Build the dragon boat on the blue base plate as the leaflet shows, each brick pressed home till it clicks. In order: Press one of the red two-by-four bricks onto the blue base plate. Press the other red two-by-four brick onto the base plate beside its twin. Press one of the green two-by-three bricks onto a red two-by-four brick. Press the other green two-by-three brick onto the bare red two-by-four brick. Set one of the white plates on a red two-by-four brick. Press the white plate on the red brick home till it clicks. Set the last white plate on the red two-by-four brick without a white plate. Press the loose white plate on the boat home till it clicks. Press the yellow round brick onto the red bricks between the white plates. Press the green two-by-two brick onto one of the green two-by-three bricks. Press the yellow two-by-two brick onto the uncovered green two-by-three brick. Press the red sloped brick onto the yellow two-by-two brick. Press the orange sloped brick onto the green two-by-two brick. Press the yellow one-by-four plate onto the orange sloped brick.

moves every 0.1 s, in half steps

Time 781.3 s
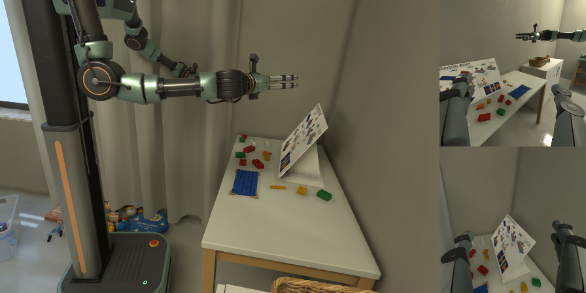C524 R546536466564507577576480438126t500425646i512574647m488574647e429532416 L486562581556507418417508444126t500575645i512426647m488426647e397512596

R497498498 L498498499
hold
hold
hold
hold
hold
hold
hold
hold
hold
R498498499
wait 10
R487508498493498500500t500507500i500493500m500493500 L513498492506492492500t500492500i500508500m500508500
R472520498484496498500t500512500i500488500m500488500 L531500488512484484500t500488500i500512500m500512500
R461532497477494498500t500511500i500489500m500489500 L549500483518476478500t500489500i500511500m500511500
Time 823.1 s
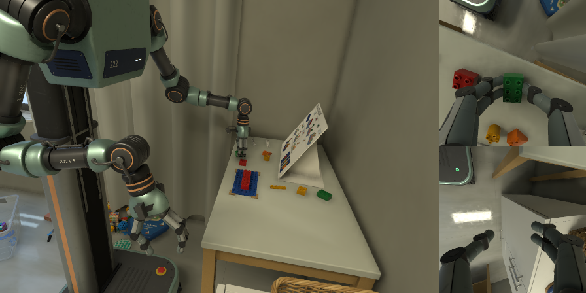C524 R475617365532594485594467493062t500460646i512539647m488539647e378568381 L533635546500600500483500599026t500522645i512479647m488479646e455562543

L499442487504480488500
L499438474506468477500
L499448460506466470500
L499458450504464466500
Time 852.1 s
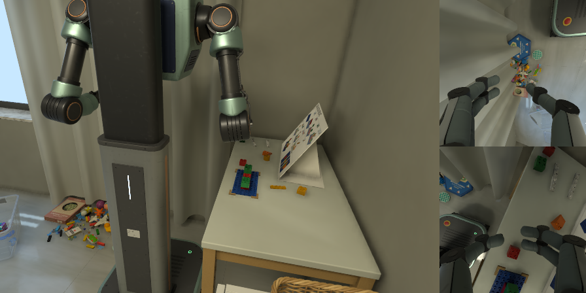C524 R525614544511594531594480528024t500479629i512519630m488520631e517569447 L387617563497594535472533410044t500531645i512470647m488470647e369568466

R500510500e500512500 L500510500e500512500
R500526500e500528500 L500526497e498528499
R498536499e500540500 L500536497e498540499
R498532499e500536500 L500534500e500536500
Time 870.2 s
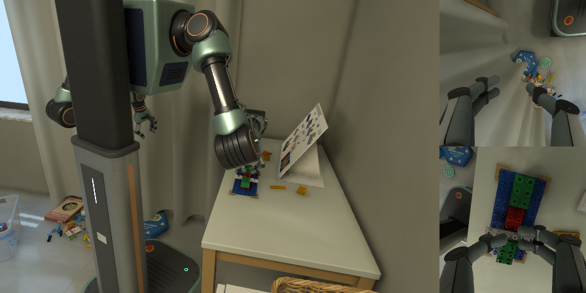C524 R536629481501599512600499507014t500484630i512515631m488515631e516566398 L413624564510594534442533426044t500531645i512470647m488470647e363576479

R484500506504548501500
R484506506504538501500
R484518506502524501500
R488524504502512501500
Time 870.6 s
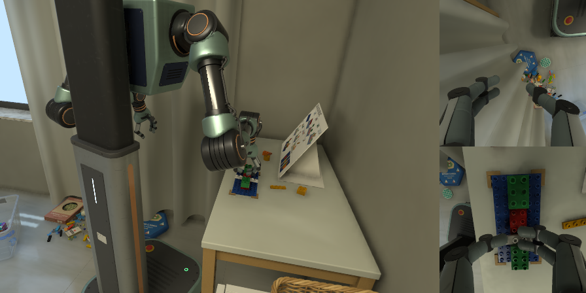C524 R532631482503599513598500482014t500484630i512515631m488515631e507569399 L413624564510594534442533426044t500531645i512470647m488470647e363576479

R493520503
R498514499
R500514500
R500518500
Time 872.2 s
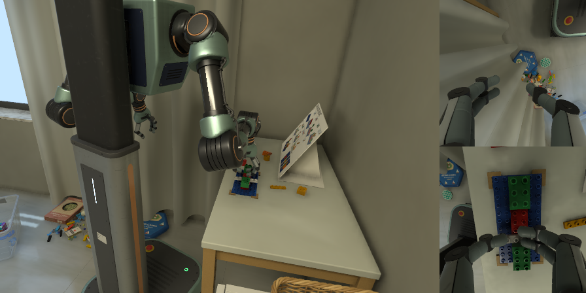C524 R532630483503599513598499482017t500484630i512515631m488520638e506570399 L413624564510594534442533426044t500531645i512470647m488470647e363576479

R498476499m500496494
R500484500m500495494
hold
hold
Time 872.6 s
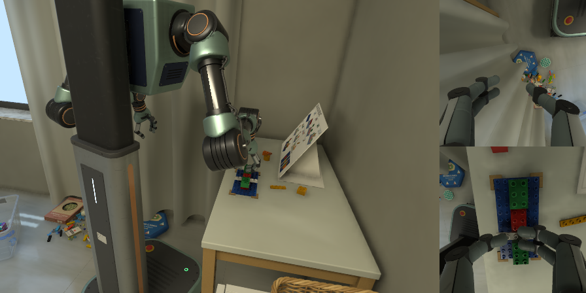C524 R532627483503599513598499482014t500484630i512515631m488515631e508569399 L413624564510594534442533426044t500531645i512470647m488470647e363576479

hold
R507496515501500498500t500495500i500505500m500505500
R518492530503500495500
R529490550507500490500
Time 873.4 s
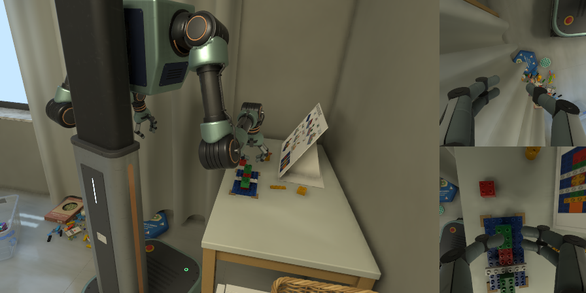C524 R544624502516596523597489481024t500479630i512520631m488520631e505577414 L413624564510594534442533426044t500531645i512470647m488470647e363576479

R540486568509502487500
R533488553507502490500
R522490538506500492500
R511494520
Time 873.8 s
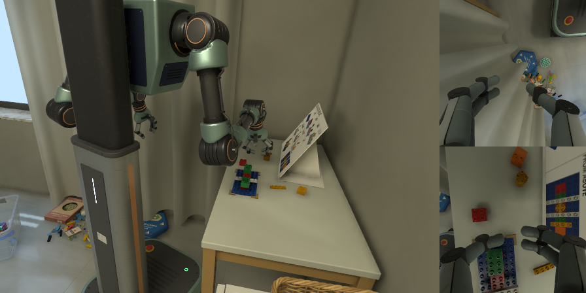C524 R550622512522594526596483479024t500479630i512520631m488520631e504581426 L414625564510594534442533426044t500531645i512470647m488470647e363576479

R503498507
hold
R500498497
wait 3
R500498497
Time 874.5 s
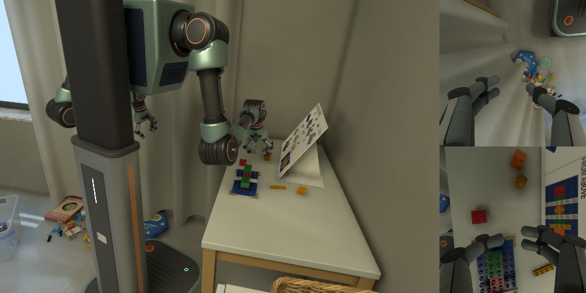C524 R551621513522594527596483479024t500479630i512520631m488520631e504581427 L413625564510594534442533426044t500531645i512470647m488470647e363576479

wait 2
R498500499
hold
B504501505
B516504518
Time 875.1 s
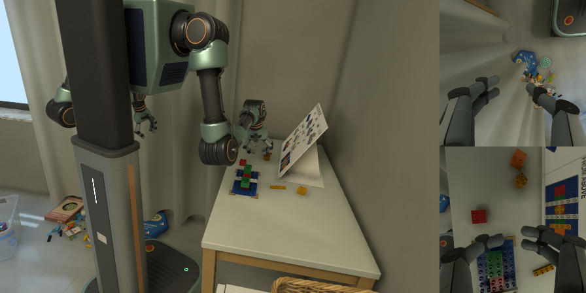C524 R550622514522594527596483480024t500479630i512520631m488520631e504581427 L413624564509594534442533425044t500531645i512470647m488470647e363576479

B532509536
B543513548
B545513550
B538511543
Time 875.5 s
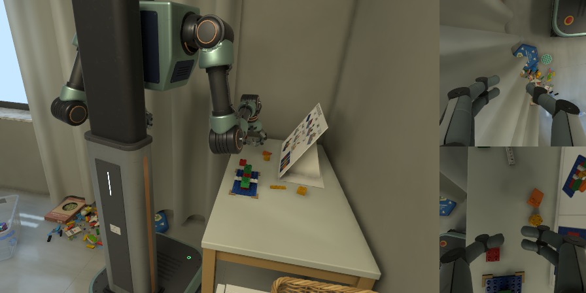C524 R547622544519594529598483492024t500479630i512520631m488520631e511581452 L404625578505594535451533419044t500531645i512470647m488470647e364576487

B523506527
hold
hold
hold
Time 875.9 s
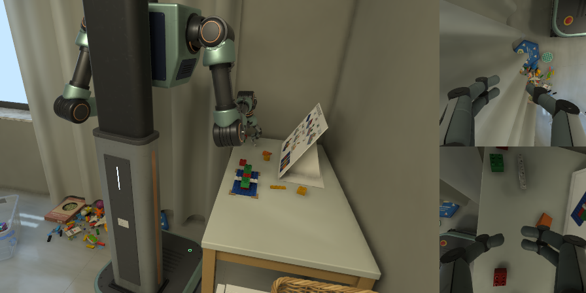C524 R543621554518594530598483496024t500479630i512520631m488520631e513581461 L400624581504594535455533417044t500531645i512470647m488470647e364575489

hold
hold
hold
hold
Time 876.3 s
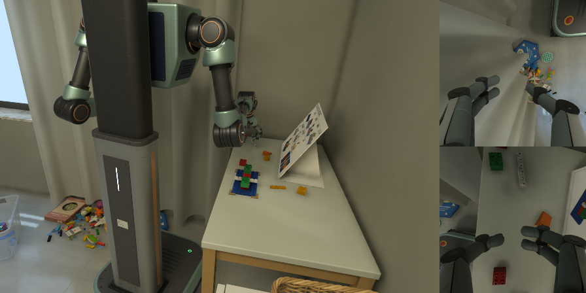C524 R544622555517594530598483496024t500479630i512520631m488520631e513581461 L400625582504594535455533417044t500531645i512470647m488470647e364576489

hold
hold
hold
R506502519496500502500
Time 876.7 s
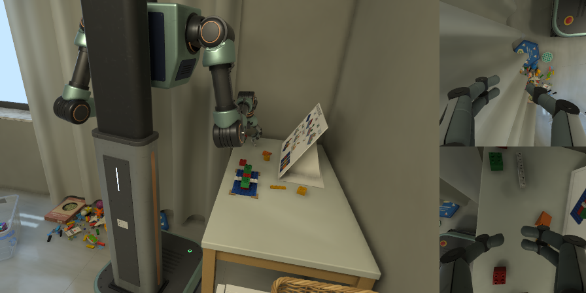C524 R544622554517594530598483496024t500479630i512520631m488520631e513581461 L400624581504594535455533417044t500531645i512470647m488470647e364576489

R515504540492500504500
R525502565492500504500
R530498578494500505500
R534498590490500507500
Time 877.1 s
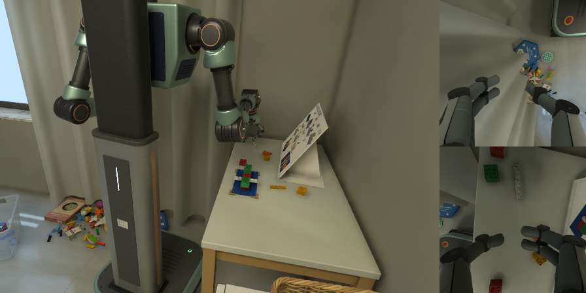C524 R549622566514596525599486497024t500479630i512520631m488520631e516582478 L400625581504594535455533417044t500531645i512470647m488470647e364576489

R536502591483500510500
R528516574476500513500
R522528555472502515500
R513538534475502514500
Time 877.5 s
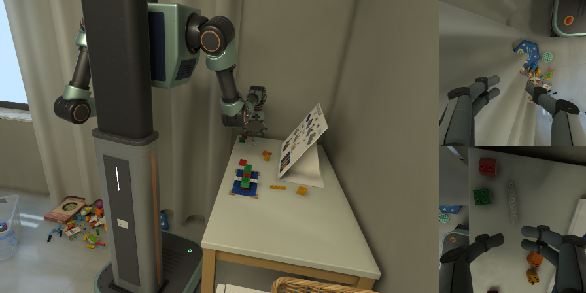C524 R554625581507599512600493498024t500479630i512520631m488520631e521575504 L400625582504594535455533417044t500531645i512470647m488470647e364576489

R506540516483500510500
R500536503488500506500
R500520497
hold
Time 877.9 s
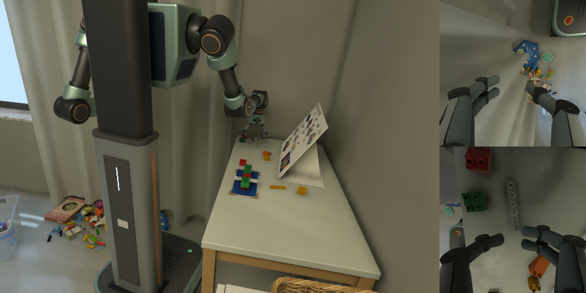C524 R555633584500600499600500498024t500479630i512520631m488520631e523570512 L400625581504594535455533417044t500531645i512470647m488470647e364576489

hold
hold
hold
R505514503501492498500
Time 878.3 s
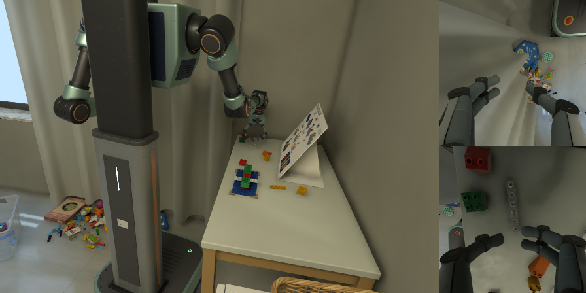C524 R556633584500600500600500498024t500479630i512520631m488520631e523570512 L400625581504594535455533417044t500531645i512470647m488470647e364576489

R508530506501486498500
R505538506500488500500
R502536501
R498522499
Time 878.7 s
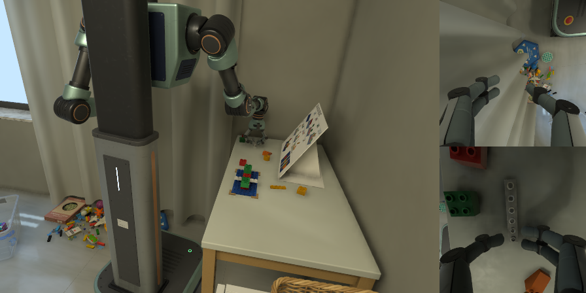C524 R557641585500600500600500505024t500479630i512520631m488520631e523568515 L400625582504594535455533417044t500531645i512470647m488470647e364576489

R498506499
hold
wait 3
Rt500506500i500495500m500494500
hold
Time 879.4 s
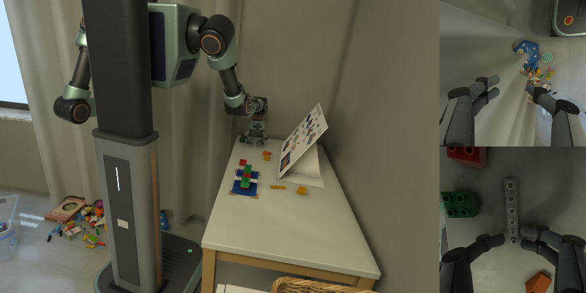C524 R557642586500600500600500505019t500481630i512518631m488518631e523568515 L400625581504594535455533417044t500531645i512470647m488470647e364576489

Rt500505500i500495500m500494500
Rt500503500i500495500m500494500
Rt500503500i500495500m500494500
Ri500495500m500494500
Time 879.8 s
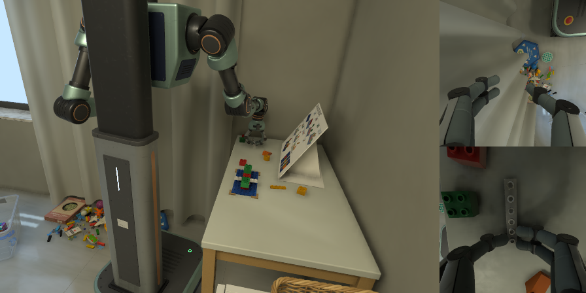C524 R557642586500600500600500505009t500485630i512512631m488512632e523568515 L400625581504594535455533417044t500531645i512470647m488470647e364576489

Rt500499500i500495500m500499499
Ri500495500
Ri500495500
Rt500502499i500500499m500498499
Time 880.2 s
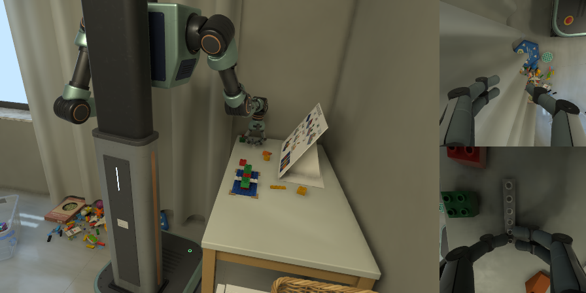C524 R557642586500600500600500505007t500485630i512507631m488510631e523568515 L400625581504594535455533417044t500531645i512470647m488470647e364576489

Rt500504498i500499498m500496499
Rt500505498m500495499
Ri500498499
Rm500497499
Rt500504498i500497499
Rm500496498
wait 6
Rt500502499i500499499m500498499
Rt500501500i500499500m500499500
Rt500498500i500502500m500502500
Rt500497500i500503500m500503500
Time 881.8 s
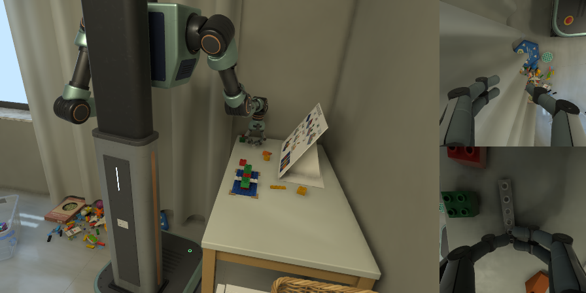C524 R557642586500600500600500505003t500487629i512507630m488508631e523568515 L400625581504594535455533417044t500531645i512470647m488470647e364576489

Rt500495500i500506500m500506500
Rt500492500i500511500m500511500
Rt500494500
hold
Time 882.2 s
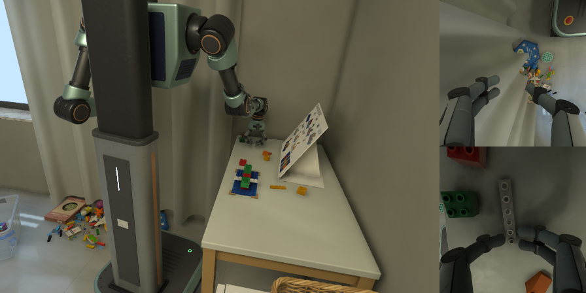C524 R557642586500600500600500505020t500480629i512517630m488517630e523568515 L400625581504594535455533417044t500531645i512470647m488470647e364576489

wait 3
Ri500501500
hold
hold
R501488498
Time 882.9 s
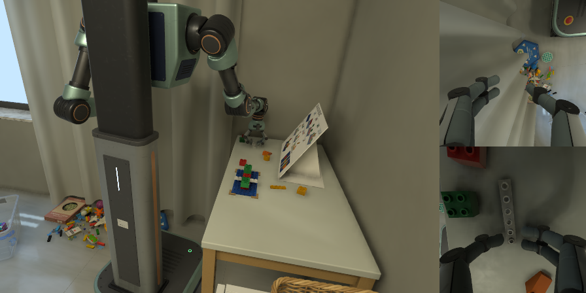C524 R557642586500600500600500505024t500478629i512520630m488520631e523568515 L400625581504594535455533417044t500531645i512470647m488470647e364576489

R501474498
R500462497
R500458497
R500466497
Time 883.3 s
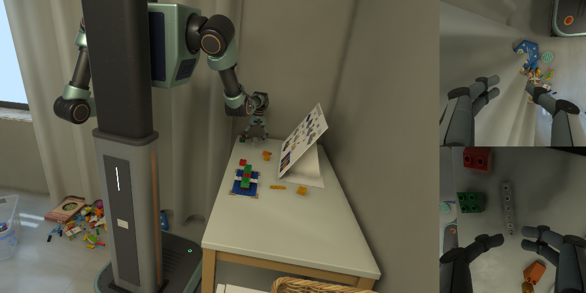C524 R557634586500600500600500505024t500478629i512520630m488520631e523569513 L400625581504594535455533417044t500531645i512470647m488470647e364576489

R498482499
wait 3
R500498497
hold
hold
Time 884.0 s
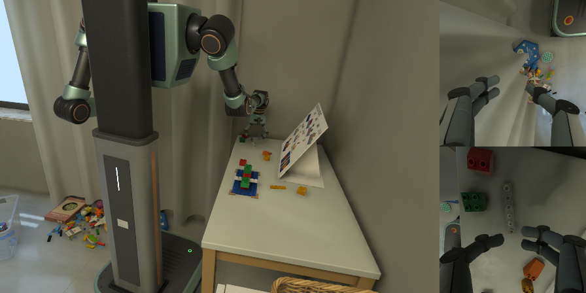C524 R557633586500600500600500505024t500478629i512520630m488520631e523569513 L400625581504594535455533417044t500531645i512470647m488470647e364576489

hold
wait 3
R496514499500496500500
R493530500500492500500
R494540498
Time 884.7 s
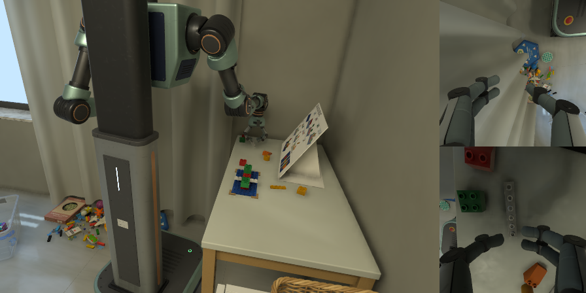C524 R556637586500600500600500509024t500478629i512520630m488520631e523569514 L400625581504594535455533417044t500531645i512470647m488470647e364576489

R497534498
R498522499
hold
hold
hold
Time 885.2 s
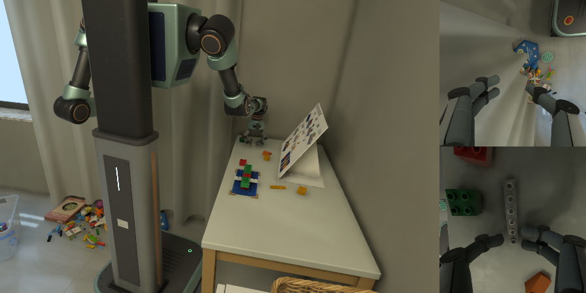C524 R556642586500600500600500509024t500478629i512520630m488520631e523568515 L400625581504594535455533417044t500531645i512470647m488470647e364576489

hold
Rt500505500i500496500m500496500
Rm500495500
Rt500505500i500496500m500495500
Rt500503500i500495500m500495500
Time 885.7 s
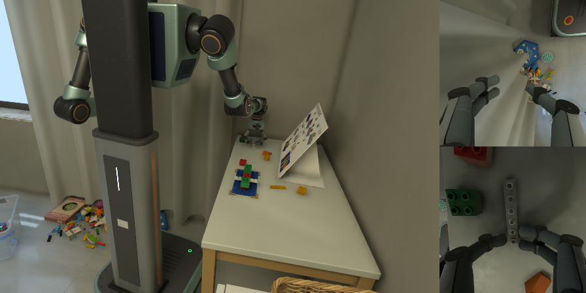C524 R556642586500600500600500509015t500484629i512516630m488515631e523568515 L400625581504594535455533417044t500531645i512470647m488470647e364576489

Rt500502500m500495500
Rt500503500i500495500m500495500
Rt500503500i500495500m500495500
Rt500504500i500495500m500495500
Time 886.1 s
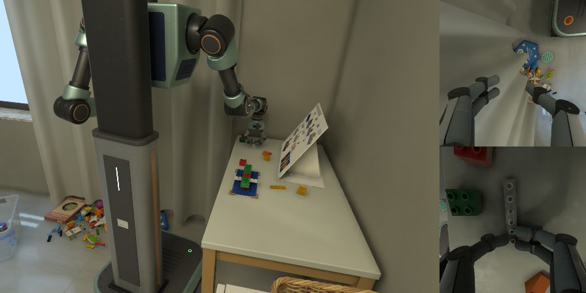C524 R556642586500600500600500509006t500487629i512510630m488509631e523568515 L400625581504594535455533417044t500531645i512470647m488470647e364576489

Rt500504500i500495500m500495500
Rt500504500i500495500m500495500
Rt500500499i500500499m500499499
Rt500502498i500499499m500498498
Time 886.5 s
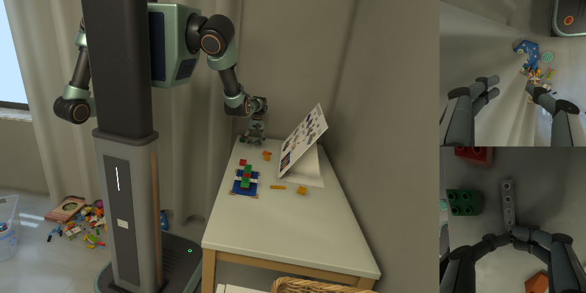C524 R556641586500600500600500509003t500488631i512508631m488508632e523568515 L400625581504594535455533417044t500531645i512470647m488470647e364576489

Rt500504496i500498498m500497497
Rt500504497
Ri500497499m500496498
Rt500504498i500498499
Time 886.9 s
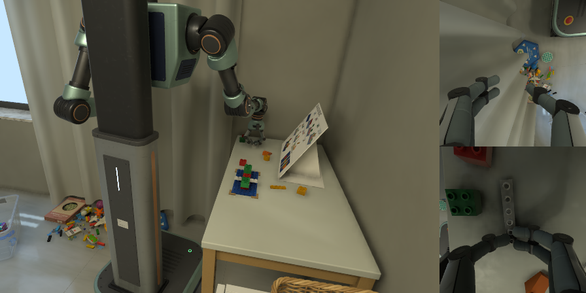C524 R556642586500600500600500509003t500488630i512508630m488508631e523568515 L400625581504594535455533417044t500531645i512470647m488470647e364576489

Rm500497499
Rt500503498
hold
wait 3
R500478497503500500500
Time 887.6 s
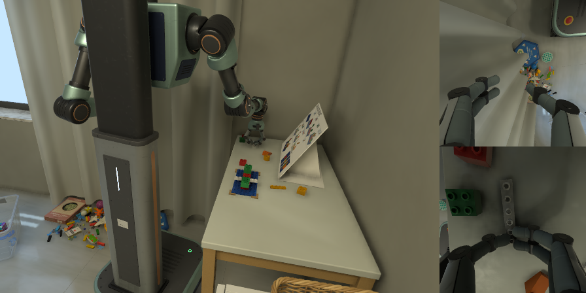C524 R556641586500600500600500509003t500488630i512508630m488508631e523568515 L400625581504594535455533417044t500531645i512470647m488470647e364576489

R498456496504506498500
R492436487510518497500
R486428475513530495500
R474438457518540496500
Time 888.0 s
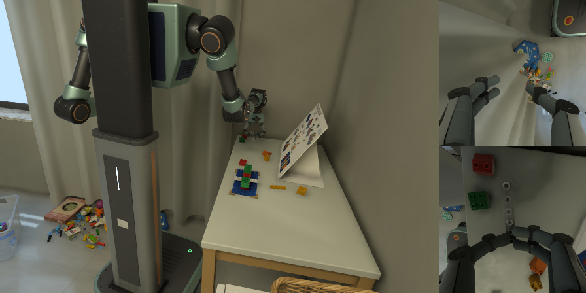C524 R554628583504600508600497493003t500488630i512508630m488508631e521573507 L400625581504594535455533417044t500531645i512470647m488470647e364576489

R463454442521544495500t500504498
R457476430522544496500m500496498
R453490425523544499500
R452496422524544500500
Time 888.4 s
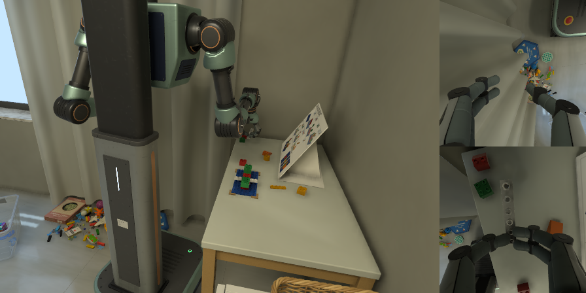C524 R545624569511597522592499461003t500488630i512508630m488508631e514581485 L400625581504594535455533417044t500531645i512470647m488470647e364576489

R453494425523542502500
R460490435520534502500
R469486451515524503500t500503498m500497498
R482490473509512501500
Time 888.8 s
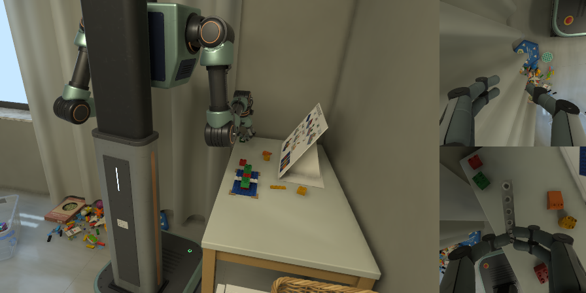C524 R537621557515594532582506442003t500488630i512508630m488508631e506583465 L400624581504594535455533417044t500531645i512470647m488470647e364576489

hold
hold
hold
hold
hold
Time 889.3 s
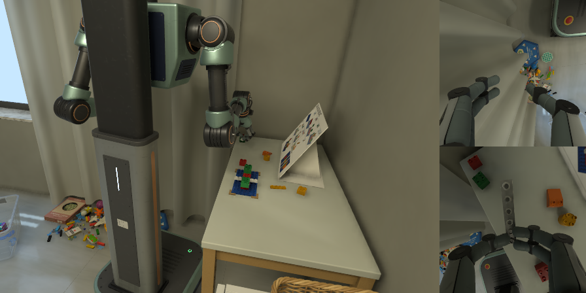C524 R537622556515593532581507442003t500488630i512508630m488508631e505583463 L400625581504594535455533417044t500531645i512470647m488470647e364576489

R500494497 L500494497
R500482500e500484503 L498482499e500484500
R500464500e500466503 L500466500e500466500
R500450500e500456503 L500452500e500456500
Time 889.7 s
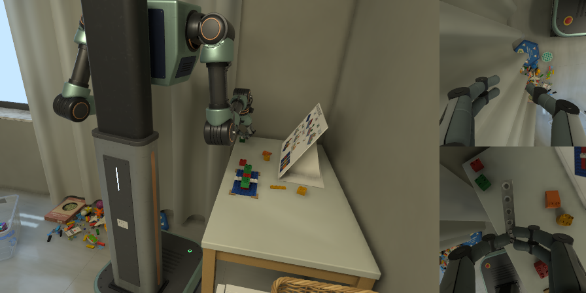C524 R537618557515593532581507442003t500488630i512508630m488508631e505579463 L400621581504594535455533417044t500531645i512470647m488470647e364572489

R500448497e500458503 L500448497e499458502
R500450497e500458503 L500448497e499458502
R500458497e499458502 L498458499e500458500
R500472497e497460500 L500474500e501460498
